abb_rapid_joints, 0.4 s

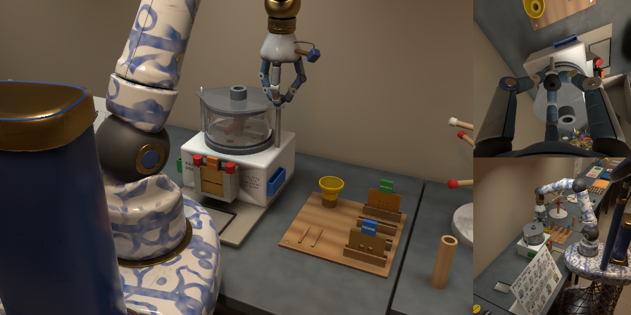R joints 37 20 20 99 -7 62 -131, 477 -162 262, 0 1 -100, -44 90 1, 24, tips 0 -20 146, 18 9 147, -17 10 146. Torso joints 572. Base. Camera -509 -299 654, 85 21 -48, 23 -97 -2
MoveAbsJ [37.2,20.5,19.7,99.2,-7.4,61.9,-131.4], vmax, fine, tool0;
g_MoveTo 23.7;
Set_thumb [0.0,-19.9,146.2];
Set_index [17.7,9.1,146.6];
Set_middle [-17.4,9.6,146.5];
Set_torso [572.1];
Set_base [0.0,0.0,0.0];

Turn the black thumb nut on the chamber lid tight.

MoveAbsJ [29.6,19.6,10.3,99.7,-3.4,61.3,-82.0], vmax, fine, tool0;
g_MoveTo 8.3;
Set_thumb [0.0,-9.9,142.2];
Set_index [3.2,3.1,139.6];
Set_middle [-3.8,1.6,140.0];
Set_base [0.1,0.0,0.0];
